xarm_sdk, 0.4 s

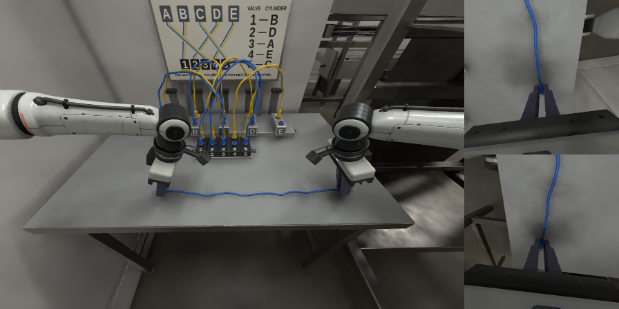R 435 -347 31, 1 -38 -92, 100 0 1, 13. L 429 217 32, 0 38 -92, -100 -2 -1, 13. Base. Head 0 43. Camera 153 0 438, 73 0 -68, 0 -100 0
right.set_servo_cartesian([434.5, -347.2, 30.8, 179.7, 22.5, 89.9])
right.set_gripper_position(83)
left.set_servo_cartesian([429.2, 217.0, 31.6, -179.7, 22.5, -88.9])
left.set_gripper_position(83)
base.move(0.0, 0.0, 0.0)
head.move(0.0, 42.9)

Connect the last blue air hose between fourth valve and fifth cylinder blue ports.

right.set_servo_cartesian([455.2, -343.6, 74.1, 177.8, 6.4, 81.7])
right.set_gripper_position(50)
left.set_servo_cartesian([443.2, 205.9, 74.6, -177.6, 6.4, -79.5])
left.set_gripper_position(50)
base.move(0.1, 0.0, 0.0)
